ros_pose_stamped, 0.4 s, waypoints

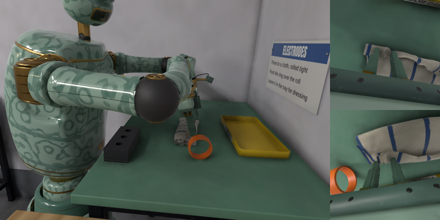R 504 -62 899, 25 -1 -97, 8 100 1, 25. L 526 99 899, 26 -2 -96, -8 -100 0, 25. Base. Camera 446 -752 1184, -5 95 -30, 100 6 3
right_pose: {position: {x: 0.5036, y: -0.0623, z: 0.8993}, orientation: {x: 0.041, y: 0.991, z: -0.001, w: 0.128}}
right_gripper: {position: 0.0245}
left_pose: {position: {x: 0.5257, y: 0.0991, z: 0.8994}, orientation: {x: 0.990, y: -0.041, z: 0.133, w: 0.006}}
left_gripper: {position: 0.0246}
base: {forward: 0.0000, left: 0.0000, turn_left: 0.000}

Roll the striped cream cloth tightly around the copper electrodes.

right_pose: {position: {x: 0.5147, y: -0.0682, z: 0.8965}, orientation: {x: 0.041, y: 0.991, z: -0.001, w: 0.128}}
right_gripper: {position: 0.0306}
left_pose: {position: {x: 0.5386, y: 0.1049, z: 0.8941}, orientation: {x: 0.990, y: -0.041, z: 0.134, w: 0.005}}
left_gripper: {position: 0.0337}
base: {forward: 0.0001, left: 0.0000, turn_left: 0.000}
